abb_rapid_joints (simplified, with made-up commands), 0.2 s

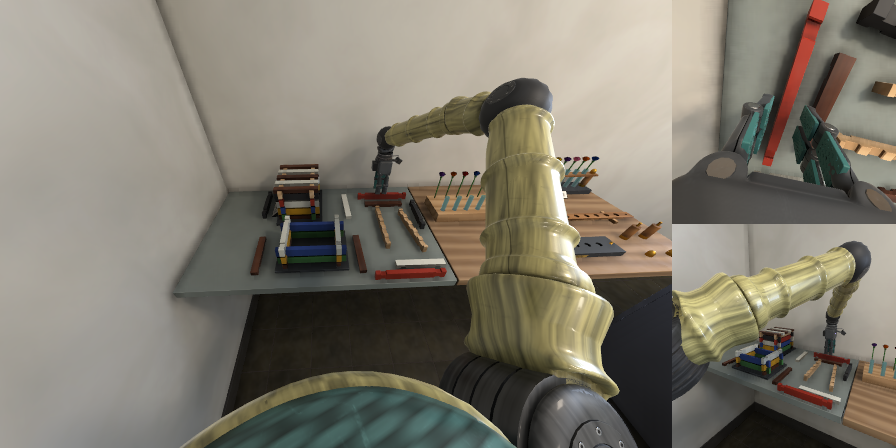R joints 124 44 19 69 134 62 -68, 841 -620 61, 0 0 -100, -91 42 0, 38. Torso joints 544. Base. Head -26 41. Camera 126 -39 621, 68 -33 -66, -44 -90 0
MoveAbsJ [123.8,44.1,19.0,68.5,134.1,62.1,-67.9], v10, fine, tool0;
g_MoveTo 37.8;
Set_torso [544.0];
Set_base [0.0,0.0,0.0];
Set_head [-26.2,41.1];

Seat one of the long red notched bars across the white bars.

MoveAbsJ [122.4,44.2,19.3,68.2,134.1,61.2,-67.5], v30, fine, tool0;
Set_base [0.2,0.0,0.0];
